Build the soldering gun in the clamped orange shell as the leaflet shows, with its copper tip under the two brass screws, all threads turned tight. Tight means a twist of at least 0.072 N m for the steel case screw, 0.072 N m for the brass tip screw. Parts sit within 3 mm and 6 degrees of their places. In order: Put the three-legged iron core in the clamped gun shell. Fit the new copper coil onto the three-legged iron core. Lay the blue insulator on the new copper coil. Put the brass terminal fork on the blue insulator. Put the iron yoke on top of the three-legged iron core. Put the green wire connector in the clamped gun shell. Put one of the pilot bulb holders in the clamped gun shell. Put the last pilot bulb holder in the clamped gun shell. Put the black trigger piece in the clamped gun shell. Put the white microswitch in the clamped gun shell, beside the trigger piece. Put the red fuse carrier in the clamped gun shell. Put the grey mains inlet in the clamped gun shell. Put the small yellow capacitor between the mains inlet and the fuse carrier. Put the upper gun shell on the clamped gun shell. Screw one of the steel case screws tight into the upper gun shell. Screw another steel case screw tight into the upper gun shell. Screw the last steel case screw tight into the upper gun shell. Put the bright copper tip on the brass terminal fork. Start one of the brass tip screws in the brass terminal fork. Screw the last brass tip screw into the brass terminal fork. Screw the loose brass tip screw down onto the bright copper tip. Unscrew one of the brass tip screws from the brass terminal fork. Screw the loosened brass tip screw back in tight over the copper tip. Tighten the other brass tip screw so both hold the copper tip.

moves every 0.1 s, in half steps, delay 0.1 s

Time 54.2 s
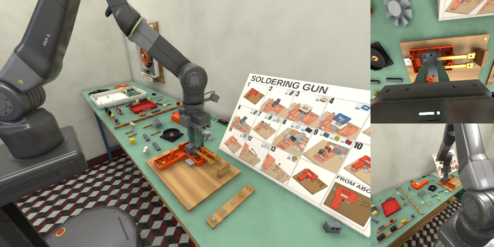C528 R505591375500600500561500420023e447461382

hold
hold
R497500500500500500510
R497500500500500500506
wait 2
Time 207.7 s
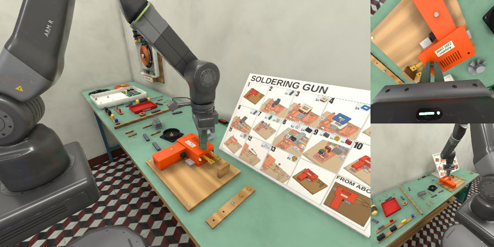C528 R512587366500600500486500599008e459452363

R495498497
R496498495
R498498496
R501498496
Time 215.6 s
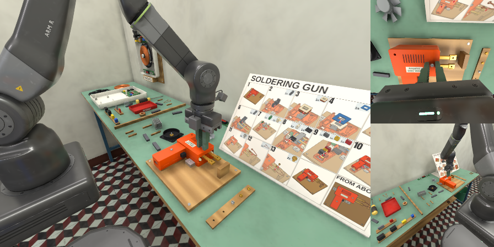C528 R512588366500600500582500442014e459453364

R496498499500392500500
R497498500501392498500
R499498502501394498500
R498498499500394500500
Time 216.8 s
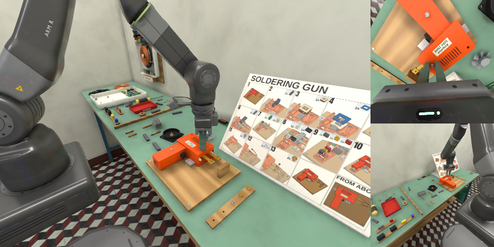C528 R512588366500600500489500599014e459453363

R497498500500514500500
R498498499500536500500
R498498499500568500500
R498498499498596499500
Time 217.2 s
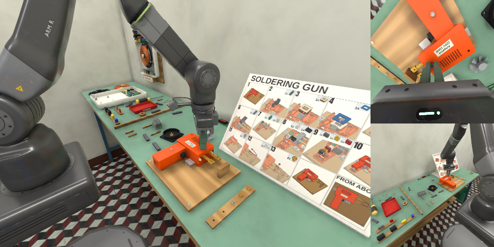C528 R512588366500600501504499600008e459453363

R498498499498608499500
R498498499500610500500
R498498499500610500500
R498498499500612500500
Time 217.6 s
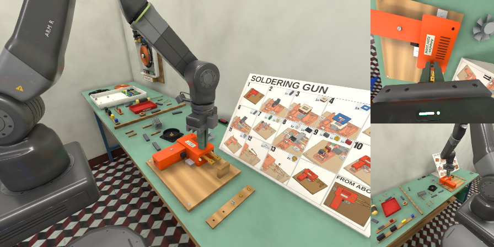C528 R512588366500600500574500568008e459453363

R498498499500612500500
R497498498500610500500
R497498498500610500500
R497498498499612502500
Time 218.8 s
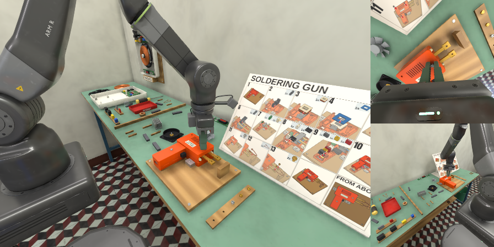C528 R512588366500600500487500401008e459453363

R497498498500612500500
R497498498500610500500
R497498498500610500500
R497498498500612500500
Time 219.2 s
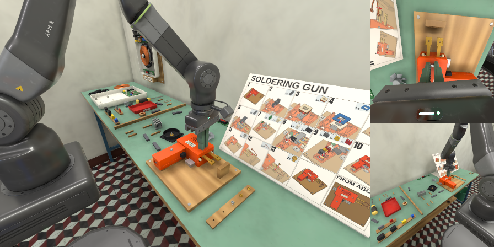C528 R512588366500600500419500442008e459453363

R496498499500612500500
R497498500499610502500
R498498499499610502500
R498498499500610500500
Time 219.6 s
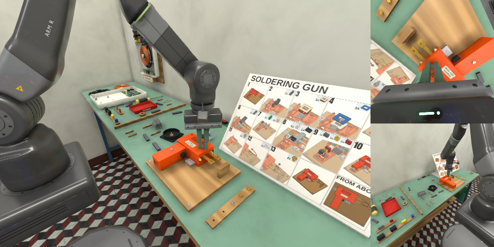C528 R512588366500600500402500519008e459453364

R498498499500612500500
R498498499500604500510
R498498499498566499506
R498498499498526499500
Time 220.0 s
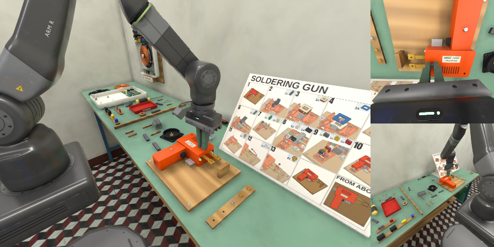C528 R512588366499600500442499582008e459453363

hold
hold
hold
hold
R497500500500456500500
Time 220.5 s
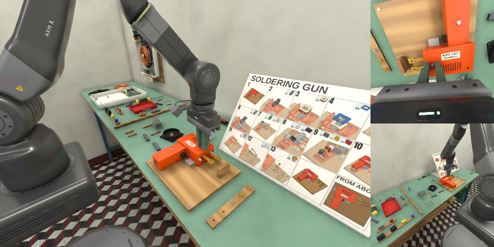C528 R512588366500600500446500584014e459453364

R497500500500412500500
R497498500500394500500
R498498499500394500500
R498498499500394500500
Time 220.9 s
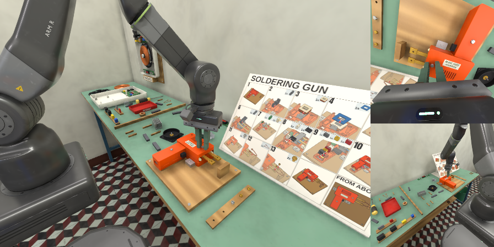C528 R512588366500600500405500530014e459453364

R498498499500394500500
R497498500502394501500
R497498500502394501500
R498500499500394500500
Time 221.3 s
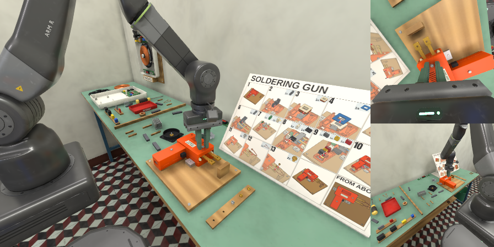C528 R512588366499600500411500454014e459453363

R498498499500394500500
R497498500500394500500
R497498500500392500500
R497500500500392500500
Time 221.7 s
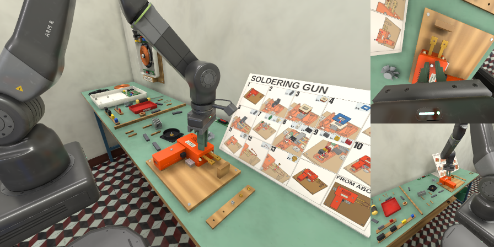C528 R512588366500600500470500405014e459453364

R498498499500394500500
R498498499500394500500
R498498499500394500500
R499500502500394500500
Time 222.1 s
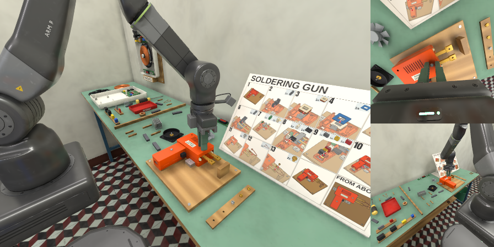C528 R512588366500600500546500411014e459453364

R499500502500394500500
R497498500500394500500
R498498499500392500500
R498498499500392500500
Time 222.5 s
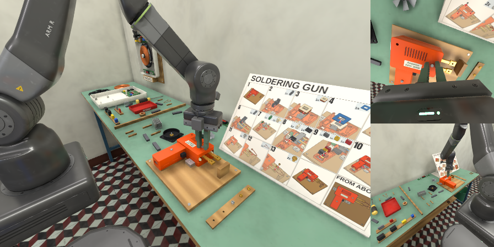C528 R512588366500600500595500469014e459453364

R498498499500394500500
R497498500500394500500
R497498500501394498500
R497498500501394498500
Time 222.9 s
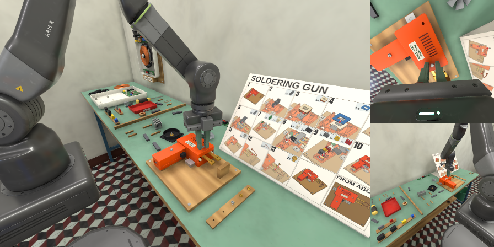C528 R512588366500600500589500545014e459453364

R498498499500394500500
R498500499500394500500
R498500499500394500500
R497498500500392500500
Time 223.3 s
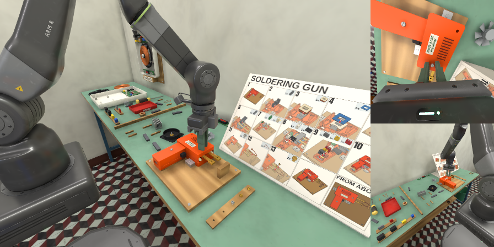C528 R512588366500600500532500595014e459453363

R497496500500400500486
R497498500500440500500
R497498500500482500500
R497498500500514500500
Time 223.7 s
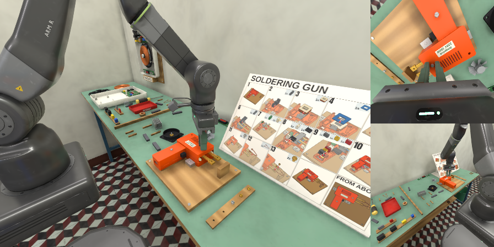C528 R512588366500600500486500599008e459453364

R498498499500536500500
R498498499500568500500
R498498499500594500500
R498498499500608500500
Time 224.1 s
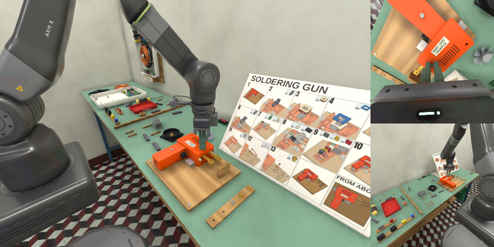C528 R512588366500600500531500595008e459453363

R498498499498610499500
R498498499498610499500
R498498499500612500500
R498498499500612500500
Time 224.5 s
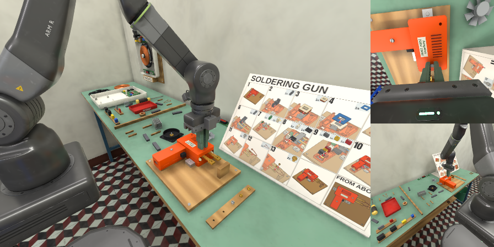C528 R512588367500600500591500543008e459453364

R497498498500610500500
R497498498500610500500
R497498498500612500500
R497498498499612502500
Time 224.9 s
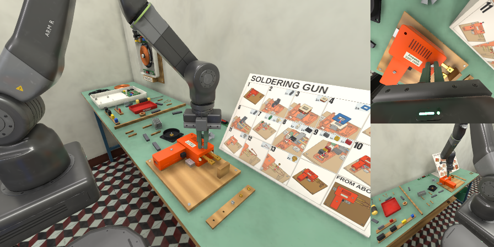C528 R512588367501600500593500463008e459453364

R497498498499610502500
R497498498500610500500
R497498498500612500500
R496498499500612500500
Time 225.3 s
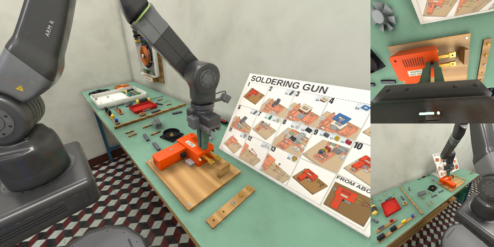C528 R512588366500600500537500407008e459453364

R496498499499610502500
R496498499499610502500
R496498499500612500500
R496498499500612500500
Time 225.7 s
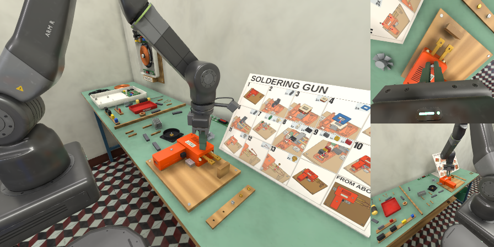C528 R512588366500600500458500409008e459453364

R496498499500610500500
R496498499500610500500
R496498499500610500500
R497498500500612500500
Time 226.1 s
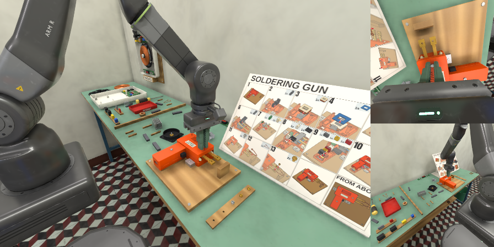C528 R512588366500600500405500468008e459453364

R497498500500612500500
R497498500500610500500
R497498500500610500500
R497498500500612500500
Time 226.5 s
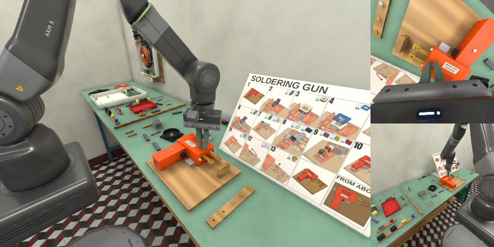C528 R512588366500600500412500547008e459453364

R497498500500604500510
R497498500501566498506
R497498500501526498500
hold
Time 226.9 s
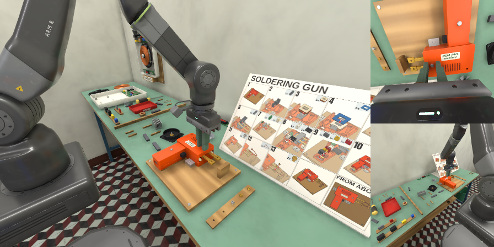C528 R512588366500600500446500584018e459453363

hold
hold
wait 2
R498498499500456500500
R498498499500414500500
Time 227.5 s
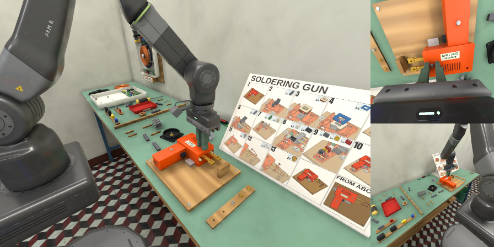C528 R512588366500600500443500582014e459453363

R498498499500396500500
R497498500500394500500
R497498500500392500500
R497500500500394500500
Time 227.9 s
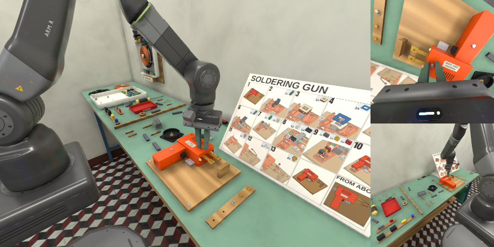C528 R512588366500600500402500520014e459453364

R498500499500394500500
R498498499500394500500
R498498499500394500500
R499498502500394500500
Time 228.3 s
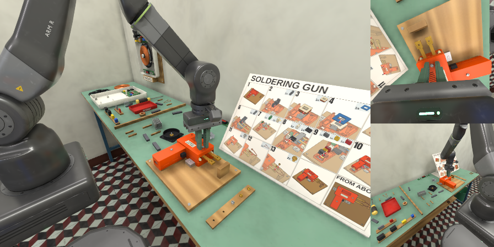C528 R512588366500600500416500446014e459453364

R499498502500394500500
R497498500500394500500
R498500499500394500500
R498500499500392500500
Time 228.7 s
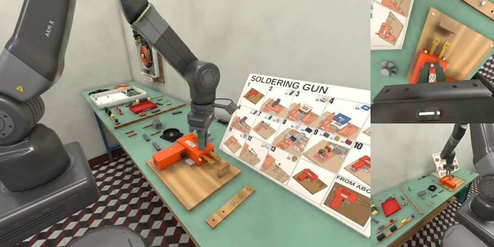C528 R512588366500600500479500402014e459453364

R498498499500392500500
R497498500500394500500
R497498500500394500500
R497498500500394500500
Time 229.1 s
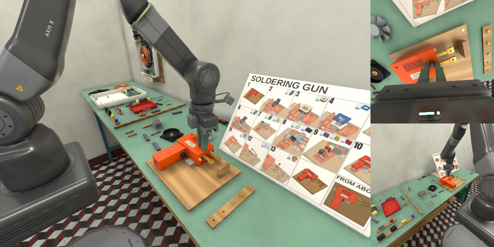C528 R512588366500600500554500416014e459453364

R498498499500394500500
R498498499500394500500
R498500499500394500500
R497500500500394500500
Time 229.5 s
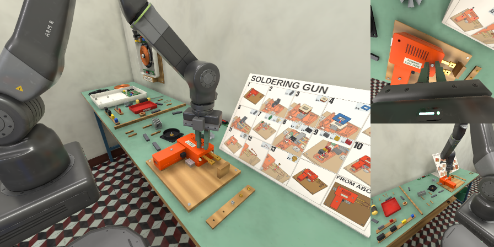C528 R512588366500600500598500478014e459453364

R497498500500394500500
R497498500500394500500
R498498499500394500500
R498498499500394500500
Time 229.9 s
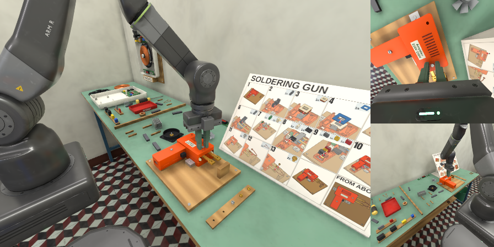C528 R512588366500600500585500553014e459453364

R498498499501394498500
R497498500501394498500
R497498500500394500500
R499498502500400500486
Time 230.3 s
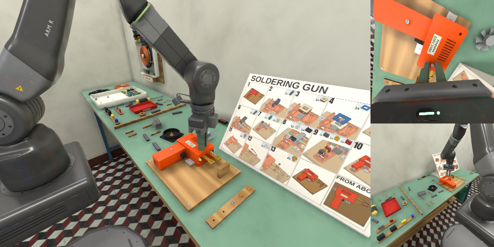C528 R511588366500600500523500597014e459453364

R500498500500438500500
R498498499500482500500
R498498499500514500500
R498498499500536500500
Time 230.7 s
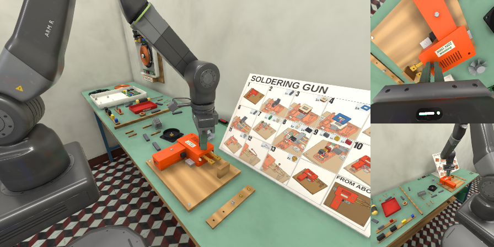C528 R512588366500600500488500599008e459453364

R498498499500568500500
R498498499500594500500
R498498499500608500500
R498498499500610500500
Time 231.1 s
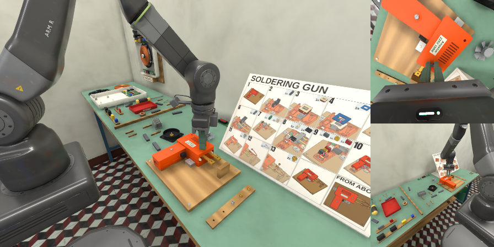C528 R512588366500600500541500591008e459453363

R498498499500612500500
R498498499500612500500
R498498499500610500500
R498498499498610499500
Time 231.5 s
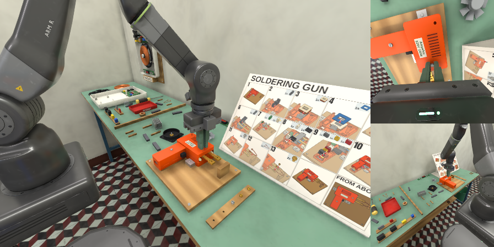C528 R512588366500600501595500532008e459453363

R498498499498610499500
R498498499500612500500
R498498499500612500500
R498498499500610500500
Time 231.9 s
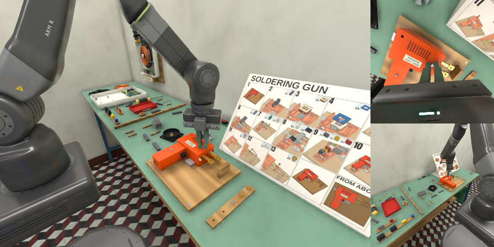C528 R512588366500600500588500453008e459453364

R498498499500610500500
R498498499500612500500
R498498499500612500500
R498498499500610500500
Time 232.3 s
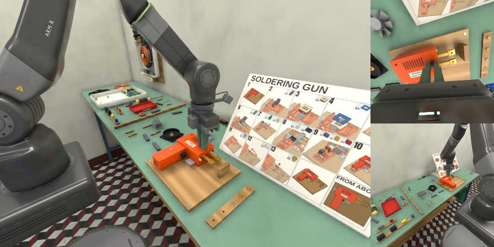C528 R512588366500600500527500404008e459453364

R498498499500610500500
R498498499500612500500
R498498499500612500500
R498498499500610500500
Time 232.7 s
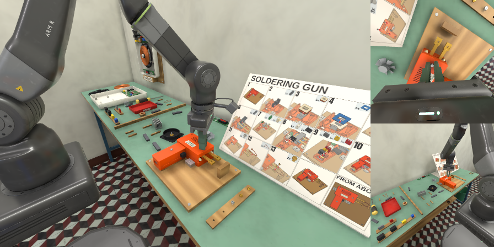C528 R512588366500600500448500415008e459453364

R498498499500610500500
R498498499498612499500
R498498499498612499500
R498498499500610500500
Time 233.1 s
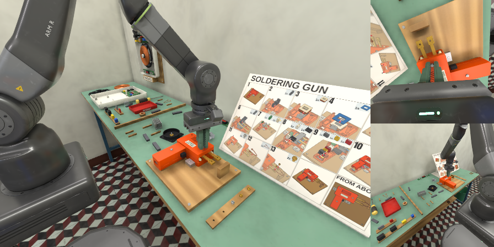C528 R512588366500600500402500479008e459453364

R498498499500610500500
R498498499500610500500
R498498499498612499500
R498498499498604499510
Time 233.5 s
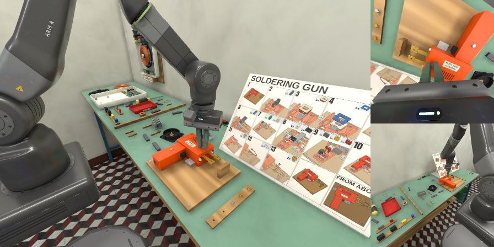C528 R512588366499600500418499557008e459453363

R498498499500566500506
R498498499500526500500
hold
hold
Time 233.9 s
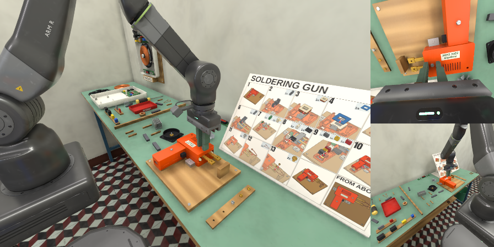C528 R512588366499600500447499585018e459453363

hold
hold
hold
R497498500500454500500
R497498500501408498500
